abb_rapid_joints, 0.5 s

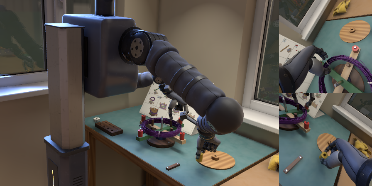R joints -8 69 -37 122 24 -32 52, 355 -254 69, -5 21 -98, 97 24 0, 10, tips 15 29 124, 15 64 125, 7 45 63, -10 42 56, -22 42 51. L joints 31 18 -55 106 21 -78 27, 473 -5 127, -4 4 -100, -84 55 6, 36, tips 14 -21 125, 23 -73 126, 7 -72 126, -10 -40 66, -21 -39 60. Torso joints 777. Base. Camera -588 -953 658, 63 73 -28, 77 -64 4
T_ROB_R: MoveAbsJ [-8.5,69.2,-37.0,122.2,23.8,-32.1,51.9], vmax, fine, tool0;
T_ROB_R: g_MoveTo 10.0;
T_ROB_R: Set_thumb [15.2,29.5,124.0];
T_ROB_R: Set_index [15.1,64.2,124.9];
T_ROB_R: Set_middle [6.9,44.8,62.8];
T_ROB_R: Set_ring [-10.1,42.0,56.4];
T_ROB_R: Set_little [-21.9,41.6,51.2];
T_ROB_L: MoveAbsJ [31.2,18.3,-55.0,105.9,21.5,-77.5,26.7], vmax, fine, tool0;
T_ROB_L: g_MoveTo 36.4;
T_ROB_L: Set_thumb [14.4,-20.8,125.0];
T_ROB_L: Set_index [23.3,-72.5,125.7];
T_ROB_L: Set_middle [6.7,-71.9,125.7];
T_ROB_L: Set_ring [-9.7,-39.9,66.0];
T_ROB_L: Set_little [-20.9,-39.3,59.5];
Set_torso [777.5];
Set_base [0.0,0.0,0.0];

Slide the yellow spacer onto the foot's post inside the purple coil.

T_ROB_R: MoveAbsJ [13.5,58.4,-46.6,127.5,39.4,-50.1,33.5], vmax, fine, tool0;
T_ROB_R: g_MoveTo 0.0;
T_ROB_R: Set_thumb [16.9,39.4,121.1];
T_ROB_R: Set_index [17.0,54.9,122.4];
T_ROB_R: Set_ring [-10.5,41.8,56.8];
T_ROB_R: Set_little [-21.7,41.5,50.7];
T_ROB_L: MoveAbsJ [19.1,32.1,-48.0,124.1,12.7,-84.7,43.0], vmax, fine, tool0;
T_ROB_L: g_MoveTo 36.8;
T_ROB_L: Set_thumb [14.6,-20.4,125.0];
T_ROB_L: Set_index [23.1,-72.2,125.7];
T_ROB_L: Set_ring [-9.7,-39.9,65.6];
T_ROB_L: Set_little [-21.5,-39.3,59.0];
